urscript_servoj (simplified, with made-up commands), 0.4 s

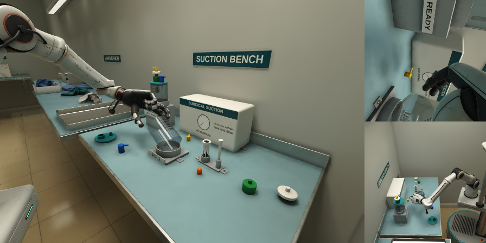R joints -56 43 80 -100 95 20, 598 355 126, 23 -86 -46, 96 26 0, 114, tips 21 -1 177, 34 134 178, 9 134 178, -14 57 94, -30 55 85. Torso joints 461. Base. Camera 423 -357 393, 38 86 -35, 91 -40 1
servoj([-0.9847, 0.7570, 1.3971, -1.7409, 1.6523, 0.3557])
rq_move(42)
set_thumb([0.021, -0.001, 0.177])
set_index([0.034, 0.134, 0.178])
set_middle([0.009, 0.134, 0.178])
set_ring([-0.014, 0.057, 0.094])
set_little([-0.030, 0.055, 0.085])
set_torso([0.461])
set_base([0.000, 0.000, 0.0000])

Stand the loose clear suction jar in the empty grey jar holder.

servoj([-0.9504, 0.7380, 1.4766, -1.7529, 1.5975, 0.4257])
set_thumb([0.021, -0.002, 0.177])
set_index([0.034, 0.133, 0.178])
set_ring([-0.014, 0.057, 0.093])
